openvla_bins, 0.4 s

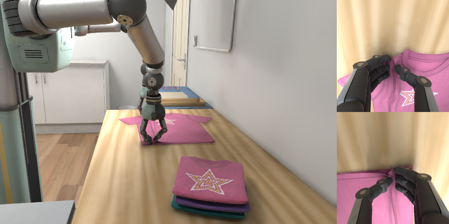R -60 106 1037, -3 96 27, -99 1 -13, 4, tips 0 -9 141, 23 12 144, 0 13 145, -23 12 145. L -111 6 1394, -3 96 26, 99 0 14, 9, tips 0 12 142, 23 -15 145, 0 -14 145, -23 -15 145. Base. Camera 398, 3 -96 -27

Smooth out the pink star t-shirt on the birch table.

128 129 128 128 128 128 25 128 125 130 128 130 129 128 129 129 128 130 129 128 128 128 128 128 128 33 128 130 129 128 127 129 128 126 130 128 126 129 128 128 128
